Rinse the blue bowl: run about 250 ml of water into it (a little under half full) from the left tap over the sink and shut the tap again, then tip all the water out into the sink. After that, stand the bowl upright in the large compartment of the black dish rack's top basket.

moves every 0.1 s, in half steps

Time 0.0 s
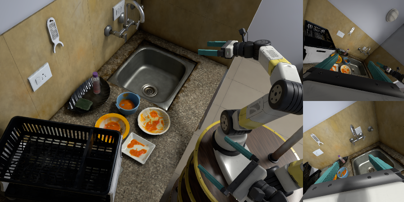C552 R581703491419541541553522582110e629653378 L565678336440524577565459563110e678652333

R502500501500500500497 L504498501
R497506501499498497500
R487514500499496496487
R470530495497492490500
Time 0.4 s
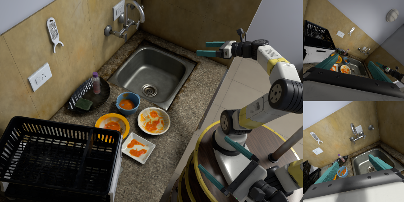C552 R578706491419543540551520583100e629653379 L566678336441524577565458563110e678652334

R452550491495486485475
R438564490494482481500 L501500503
R429572489495482479489
R426574488495482479500
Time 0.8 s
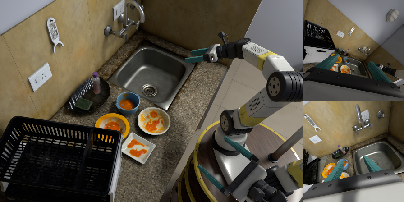C552 R563720488422556527543517589074e629651387 L565678336441524577565458563110e678652333

R426574486495482479488e481486557
R428572488494484481500
R428572488495486483492
R426572488495486483500
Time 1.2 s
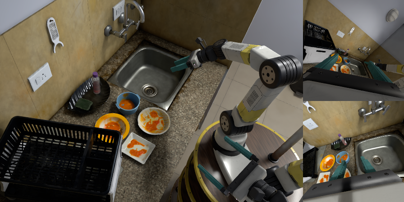C552 R546737485429568515534515593054e625648401 L565678337441524577565458563110e678652334

R428572488497486484496
R427570490497488486500
R427570490497488486495
R425570490498490489500
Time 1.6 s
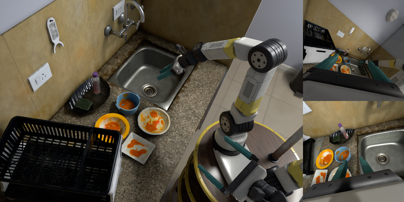C552 R529753482436577506526514596045e619648421 L565678337441524577565458563110e678652334

R426570488497490490496
R428570488497492490500
R427570490499492491496
R429566491498494493500
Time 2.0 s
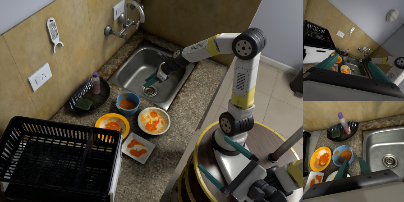C552 R513769480442581501520514597037e609653442 L565678337440524577565459563110e678652334

R434560493498496495500
R451546495499496496500
R468528495
R484512496
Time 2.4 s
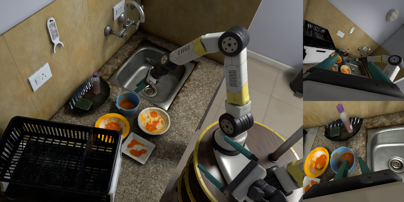C552 R502778478444583499518514597037e598659453 L565678337441524577565459563110e678652334

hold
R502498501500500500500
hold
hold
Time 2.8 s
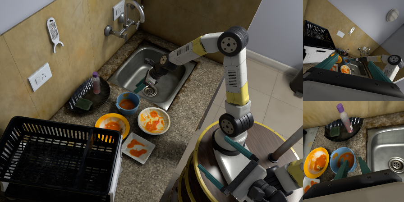C552 R502778478444583499518514597037e597660453 L565678337441524577565459563110e678652334

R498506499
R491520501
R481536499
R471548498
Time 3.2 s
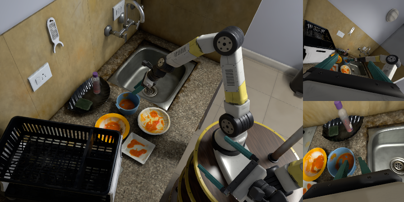C552 R499784478444583499519514597037e594663457 L565678337441524577565459563110e678652334

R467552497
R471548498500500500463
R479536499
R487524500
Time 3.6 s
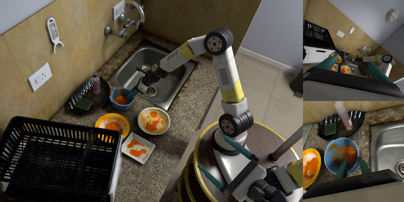C552 R492794478444583498519514597037e587670464 L565678337441524577565459563110e678652334

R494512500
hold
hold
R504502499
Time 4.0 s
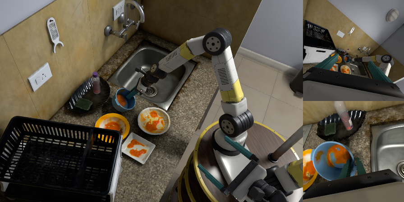C552 R492795478444583498519515597020e586672466 L565678337441524577565459563110e678652334

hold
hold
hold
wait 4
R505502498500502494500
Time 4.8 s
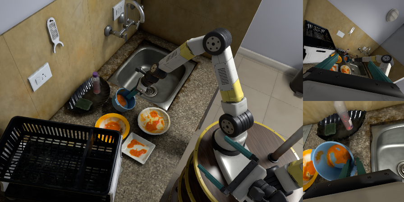C552 R492795478444583498519515597020e586672466 L565678337441524577565459563110e678652334

R507498498500504489500e467486452
R508494496498504482500e456482433
R510490497496506475500e449486424
R512490496496508471500e447492423
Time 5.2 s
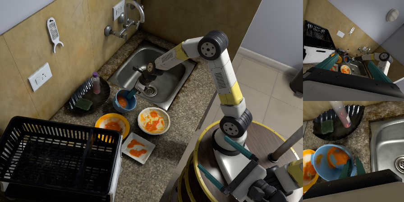C552 R492794477455589497524515596018e578669453 L565678337440524577565459563110e678652334

R512492496496510469500
R511496498495510466500
R513502498495510466500
R511506498495510468500
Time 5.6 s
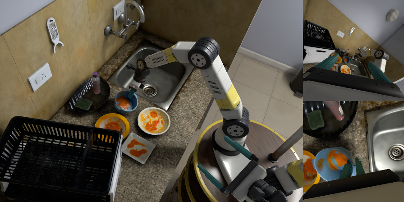C552 R495793477478597496534511593016e567671442 L565678337440524577565459563110e678652334

R510508495496508471500
R510510495498506476531
R507510498499504485500
R507510498499502491500
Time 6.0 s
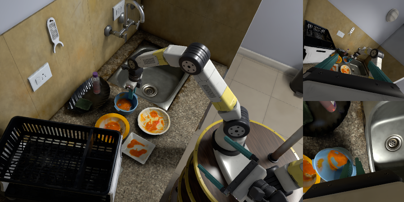C552 R496794476495600494540508591021e559676440 L565678337440524577565459563110e678652334

hold
hold
hold
hold
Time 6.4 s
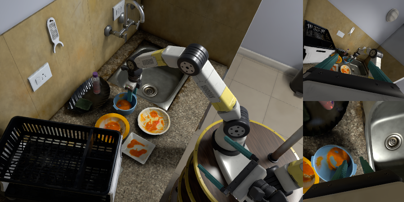C552 R497796476496600494541507591047e559677439 L565678337441524577565459563110e678652334

hold
hold
hold
R503496499
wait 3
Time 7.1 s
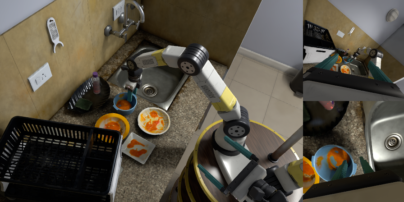C552 R497795476496600494541507591047e559677439 L565678337441524577565459563110e678652334

R504486499
R504470501
R503446503501500503500
R505428504502498507497
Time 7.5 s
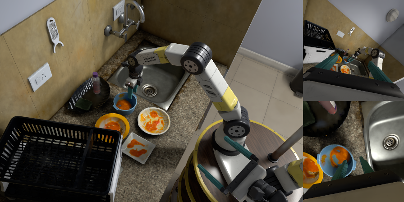C552 R497787477495600495541507591047e562674438 L565678337441524577565459563110e678652334

R507438505504494518500
R504462506504492529500
R502482505505490534500
R501492503507490534495
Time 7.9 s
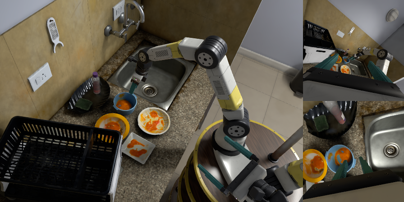C552 R497780478474596497532512594039e574665439 L565678337441524577565459563110e678652334

R501494503507490534500
R503492503507490534500
R503492503507490532500
R503492503507492528497
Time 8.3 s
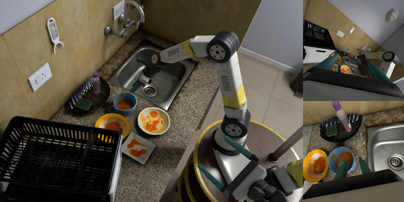C552 R497779478451587499522514597036e585661444 L565678337441524577565459563110e678652334

R503494503503494520500
R504496501502496513500
hold
hold
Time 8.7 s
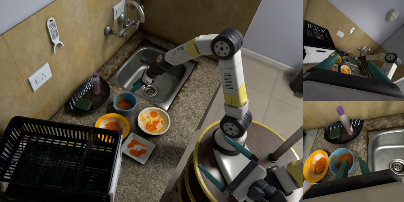C552 R497778479444583499519514597036e590660448 L565678337441524577565459563110e678652334

hold
R494512498
R484526496
R476542496e473528533
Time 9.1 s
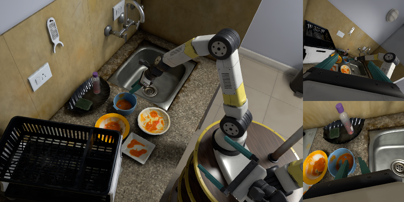C552 R495782478444583499519514597036e588662450 L565678337441524577565459563110e678652334

R470552495
R470552495
R475544493501500503464
R482528496
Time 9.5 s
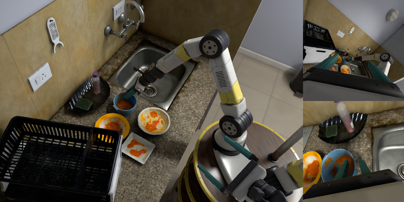C552 R488794477444583499519514597036e581669459 L565678337441524577565458563110e678652334

R492516499
R497506497
R501500498
hold
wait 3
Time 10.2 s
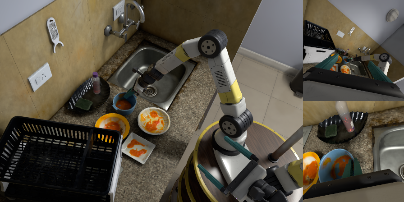C552 R487795477444583499519514597006e580672461 L565678337441524577565459563110e678652334

R504488501
R506474502
R505452504
R507434509
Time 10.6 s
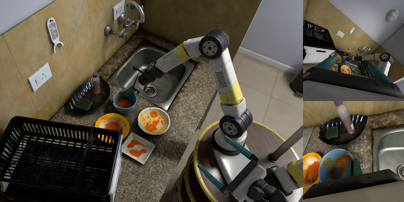C552 R488790478443582499519514597006e581668456 L565678337441524577565459563110e678652334

R510424519500502500500
R514424531500508500500
R525438554500518500500
R537458575499528502500
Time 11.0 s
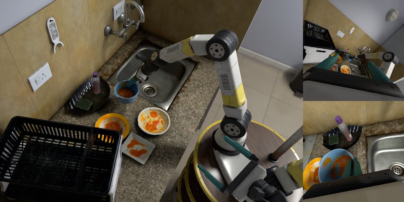C552 R491774485444583503525514596006e586661447 L565678337441524577565459563110e678652334

R542478590499532502500
R544494595499536502500
R544502595499536502500
R543502592501536503500
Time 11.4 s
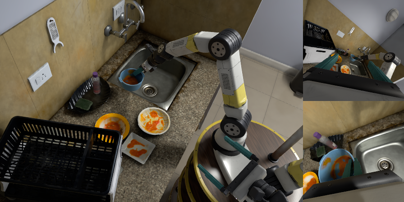C552 R500772506445582517549515586006e588661448 L565678337441524577565459563110e678652334

R545500593501538503500
R547500594499538502500
R544502595499536502500
R545506593502536501500
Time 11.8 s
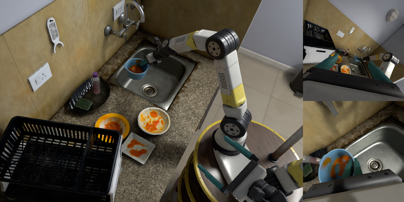C552 R509773527451581531571517569006e586663451 L565678337441524577565459563110e678652334

R545516593502536501500
R542530588501536503500
R535552579501532503500
R527570565499524502500e479546556
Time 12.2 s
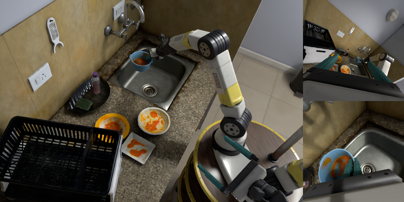C552 R517780546460581543586517548006e579670457 L565678337441524577565459563110e678652334

R516586544499516502500e494550568
R509596527502510501500e512552579
R500600511
R496600505
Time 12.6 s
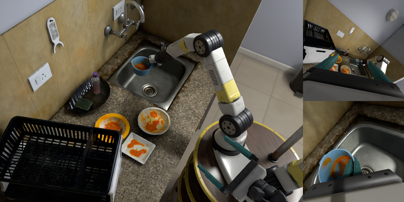C552 R519802554464581547590517540006e580682474 L565678337441524577565458563110e678652334

R495598502499500502500
R493598502
R491598501
R493598502
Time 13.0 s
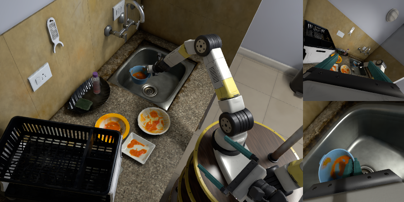C552 R517825554464581547590517540006e586700491 L565678337441524577565459563110e678652334

R496586501
R498568499
R500546500
R502530501500500500529
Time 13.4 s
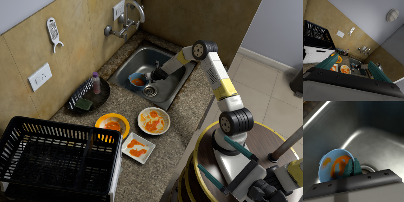C552 R516840555464581547590517540006e587714499 L565678337441524577565459563110e678652334

R503516499
R501506498
R501502498
hold
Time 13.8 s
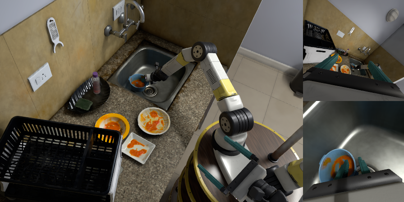C552 R516843555464581547590517540035e587717499 L565678337441524577565459563110e678652334

hold
hold
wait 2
R507488492e503488497
R514474484e510474495
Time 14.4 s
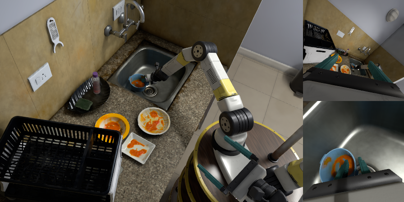C552 R517842554464581547590517540035e587716499 L565678337441524577565459563110e678652334

R522452474e519452490
R528434463e528434482
R533420457502500501500e532422476
R530412453504498501500e531416467
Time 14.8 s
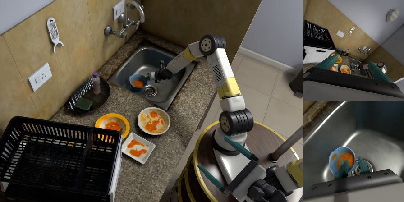C552 R523827546463580548590517540035e593702496 L565678337441524577565459563110e678652334

R520404458508496503500e530418460
R507400464511496506500e528424457
R491398471514494507500e524434458
R478396479519492507500
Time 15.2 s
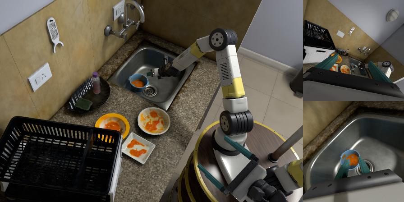C552 R523805539458573553587517545035e600685487 L565678337441524577565459563110e678652334

R468396484522490510500
R462396486524490511500
R462396488524490511500
R461394486526488511500
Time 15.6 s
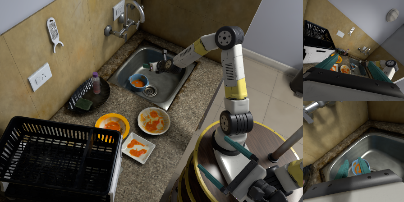C552 R514782535448559562582515555035e603675478 L565678337441524577565459563110e678652334

R462394486526490511500
R461394486524490511500
R461396486524490511500
R461396486526490511500
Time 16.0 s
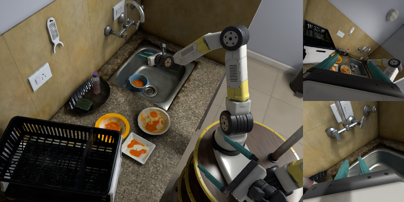C552 R506762533440545566577511563035e604667469 L565678337441524577565459563110e678652334

R460396487526490511500
R455402494524490511511
R446430514518492509500
R442462532512494507515
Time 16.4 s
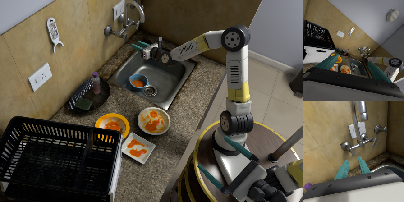C552 R494742534432528568572505570035e604664465 L565678337441524577565459563110e678652334

R456486533
R477498523504498501500
R492500510
hold
